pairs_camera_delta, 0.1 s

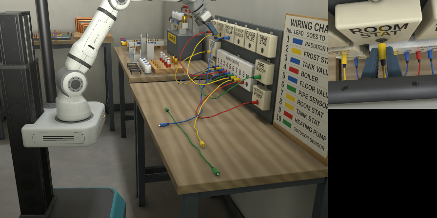R 254 -380 1762, 60 70 38, 20 33 -92, 12. Base. Camera 526, 0 -94 -33

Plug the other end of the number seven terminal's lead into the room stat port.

position x=+10 y=+0 z=+3 rotation rx=+0.1 ry=+0.3 rz=-0.9 grip=-12 | base forward=+0 left=+0 turn_left=+0.0
